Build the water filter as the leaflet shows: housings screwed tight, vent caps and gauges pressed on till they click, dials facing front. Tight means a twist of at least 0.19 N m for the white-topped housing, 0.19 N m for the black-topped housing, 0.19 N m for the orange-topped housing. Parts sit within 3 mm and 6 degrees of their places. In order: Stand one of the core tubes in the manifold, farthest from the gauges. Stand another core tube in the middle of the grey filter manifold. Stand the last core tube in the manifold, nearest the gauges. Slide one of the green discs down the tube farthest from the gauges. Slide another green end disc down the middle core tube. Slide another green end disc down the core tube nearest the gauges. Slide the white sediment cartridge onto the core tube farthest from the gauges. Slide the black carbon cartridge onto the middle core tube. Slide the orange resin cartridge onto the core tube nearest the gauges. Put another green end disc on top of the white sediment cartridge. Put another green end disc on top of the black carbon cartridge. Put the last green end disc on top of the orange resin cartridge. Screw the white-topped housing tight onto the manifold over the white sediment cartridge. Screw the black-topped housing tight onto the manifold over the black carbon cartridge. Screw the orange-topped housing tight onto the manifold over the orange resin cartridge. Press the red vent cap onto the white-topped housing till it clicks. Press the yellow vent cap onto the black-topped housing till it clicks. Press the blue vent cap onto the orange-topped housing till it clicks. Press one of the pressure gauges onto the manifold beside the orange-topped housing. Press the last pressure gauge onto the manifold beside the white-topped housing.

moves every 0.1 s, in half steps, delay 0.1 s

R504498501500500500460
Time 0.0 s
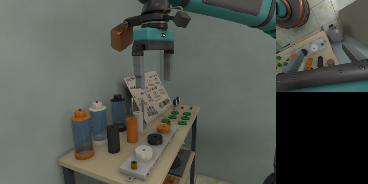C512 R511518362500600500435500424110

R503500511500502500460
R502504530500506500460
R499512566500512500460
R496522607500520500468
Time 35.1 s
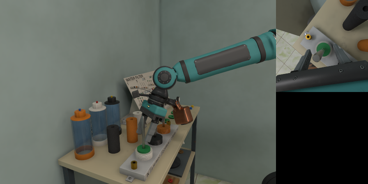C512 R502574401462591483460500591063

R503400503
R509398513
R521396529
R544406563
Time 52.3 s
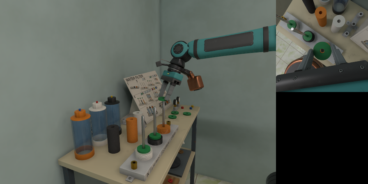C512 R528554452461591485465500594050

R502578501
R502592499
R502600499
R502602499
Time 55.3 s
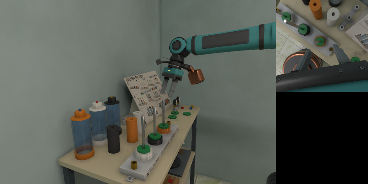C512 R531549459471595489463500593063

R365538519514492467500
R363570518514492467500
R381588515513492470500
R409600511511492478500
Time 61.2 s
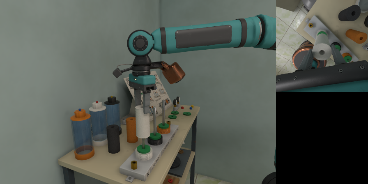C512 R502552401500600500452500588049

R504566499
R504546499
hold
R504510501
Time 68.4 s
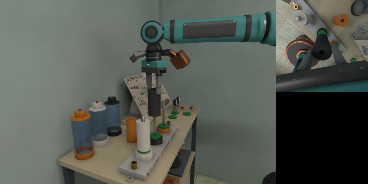C512 R515541427500600500447500585051

R502592501
R502584501
R502564501
R504544499
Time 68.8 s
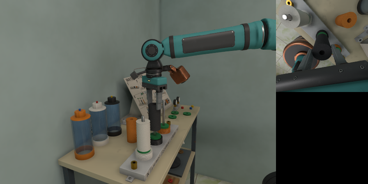C512 R515557427500600500447500585051

R504522499
R502510499
hold
hold
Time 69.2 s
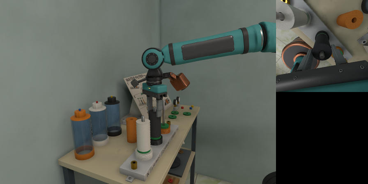C512 R515563427500600500447500585051

R502500501500498500512
hold
hold
hold
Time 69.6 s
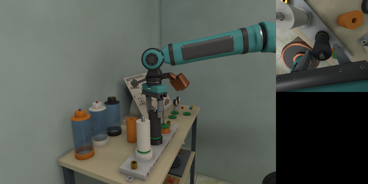C512 R515564427501600500446500584063

R502494499
R502482499
R502464501
R497440503
R489424509500498500500
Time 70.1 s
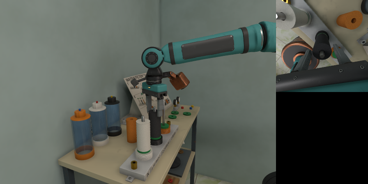C512 R515562427501600500446500584063

R466424523500492500500
R441438539500486500500
R413468556500480500500
R397500566500476500500
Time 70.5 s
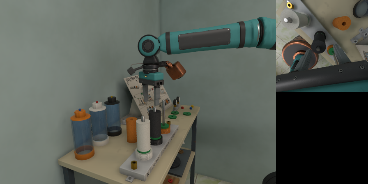C512 R511550430501600500443500582063

R400542564499478502500
R415574556501482502500
R443592539501486502500
R465594525
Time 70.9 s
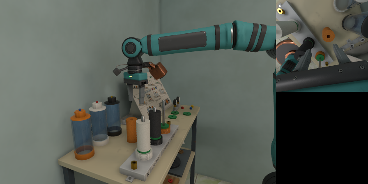C512 R494554440501600500434501575063

R484578512
R494556505
R501530502
R502512501
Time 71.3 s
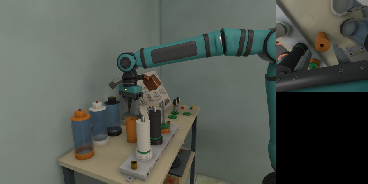C512 R490568443500600500431500572063

R504502501500500500500
hold
hold
hold
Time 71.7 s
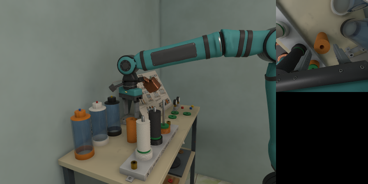C512 R490570443500600500431500572063

hold
R502514501
R502530501
R502542501
R502542501
R502528499
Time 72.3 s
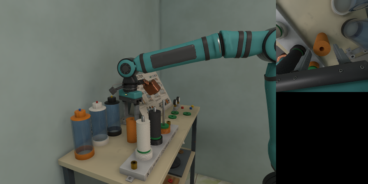C512 R489575443500600500431500572063

R502514499500500500460
R502502499500500500460
R504500501500500500460
R504498501500500500490
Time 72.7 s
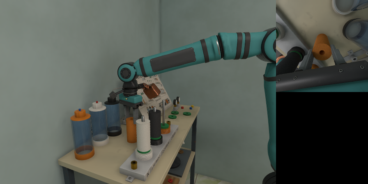C512 R489578443500600500431500572048

R504496501500500500490
R502480501500500500490
R504456501
R512414501
R524378505
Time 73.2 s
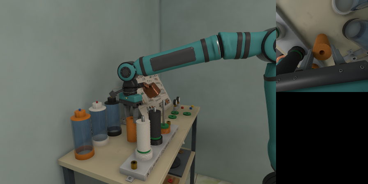C512 R490576443501600500431500572048

R545354509
R564348515
R584352519500498500500
R598358522
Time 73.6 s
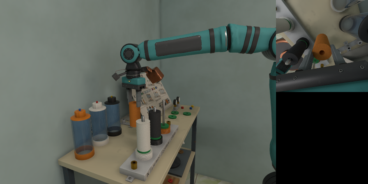C512 R495555445500600500431500572048

R609368526500498500500
R615378528500498500500
R611392526
R601410524500498500500
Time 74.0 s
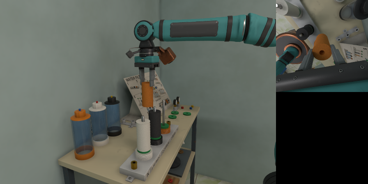C512 R514531449500600500430500571048

R584450519
R565490513
R541520508
R522532504
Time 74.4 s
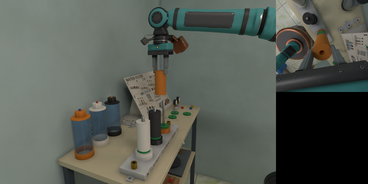C512 R526523452500600500429500571048

R510524503
hold
hold
hold
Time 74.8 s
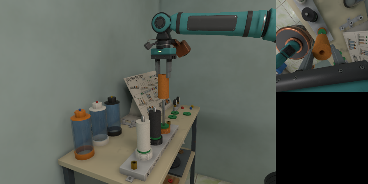C512 R528528453500600500429500571048

hold
R502500499
R503506497
R503514497
R502524499
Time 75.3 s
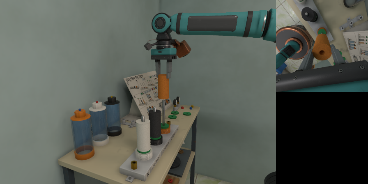C512 R528528453500600500429500571048

R502538499
R502554499
R502572499
R502586499
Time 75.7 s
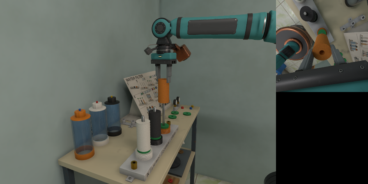C512 R528536452500600500429500571048

R502596499
R502598499
R502592499
R502582501
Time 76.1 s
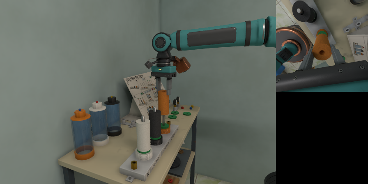C512 R528550452500600500429500571048

R502564501
R502544501
R502524499
hold
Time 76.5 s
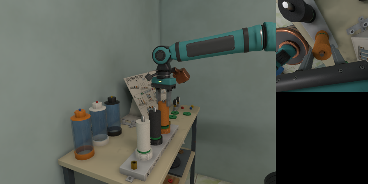C512 R528562453500600500429500571048

hold
hold
R502500499500500500515
hold
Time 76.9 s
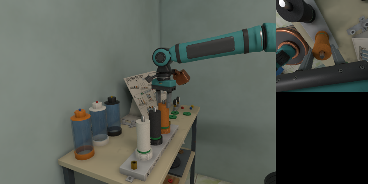C512 R528563452500600500429500571051

hold
hold
R502494501
R502480501
R502460501
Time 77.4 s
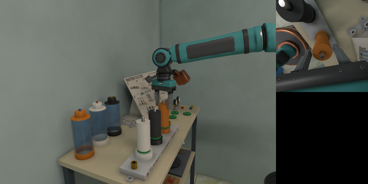C512 R529563452500600500429500571063

R504440507
R510434522
R522454554
R533486585
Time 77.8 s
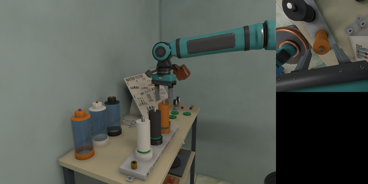C512 R529556454500600500429500571063

R544524613
R550552627
R554570635
R555578637
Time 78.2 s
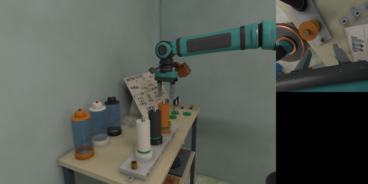C512 R535557470500600500429500571063

R555580639
R555582637502502501500
R554586637
R551590630
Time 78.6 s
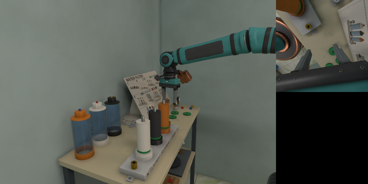C512 R543570492500600499429501571063

R542598606
R532600576
R521588544
R511564520
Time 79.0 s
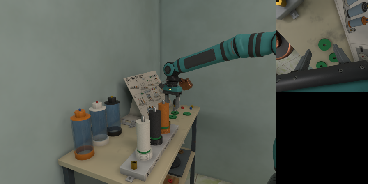C512 R550587512499600499430500571063

R504538507
hold
R501504498
hold
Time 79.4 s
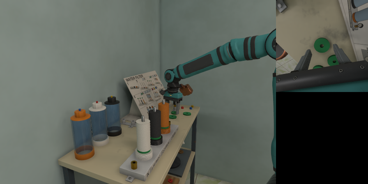C512 R551594514500600500430500571063

hold
hold
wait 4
R501514498
R501530498
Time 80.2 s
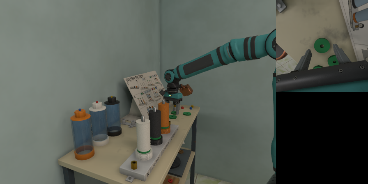C512 R551594513500600500430500571063

R501542498
R501540498
R501526498
R501514498500500500460
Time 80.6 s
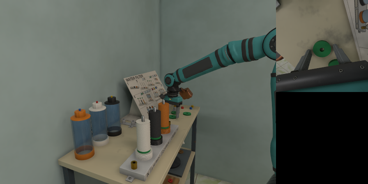C512 R551601513500600500430500571063

R501504498501500498460
R501500498501500498460
R501498498500500500490
R501496498500500500490
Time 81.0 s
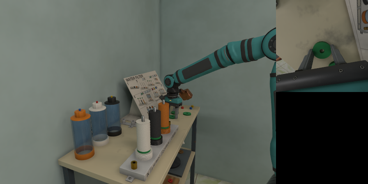C512 R551602513500600500430500571047

R501480498500500500490
R500458494
R492420477
R482390455
